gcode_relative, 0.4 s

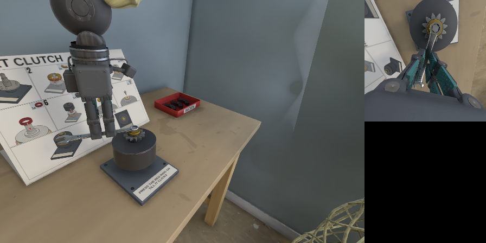R 903 -278 149, -1 1 -100, -23 97 1, 13. Camera 804 76 375, -20 -84 -50, -98 18 10

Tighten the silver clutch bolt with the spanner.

G91 G1 X0.5 Y-6.8 Z0.1 A0.2 B0.0 C-5.7 S0.0
